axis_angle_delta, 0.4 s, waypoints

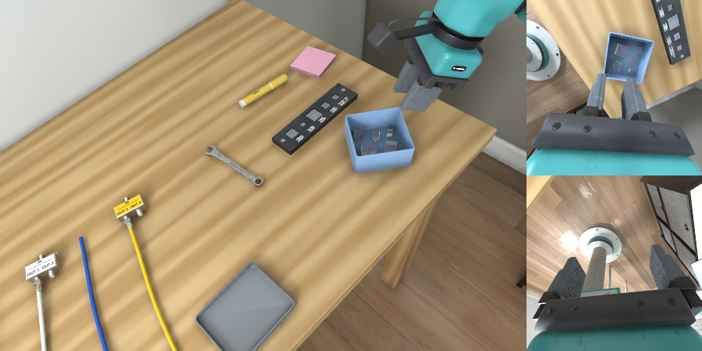R 561 -282 229, 0 0 -100, 0 -100 0, 94. L 733 -56 164, 8 33 -94, 97 -25 -1, 26. Camera 386 229 596, 57 -7 -82, -32 -94 -15

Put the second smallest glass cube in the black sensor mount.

right position: 0.0 0.0 0.0
left position: 2.2 -1.8 -1.1; rotation: 0.19 -0.13 -0.97 10.5
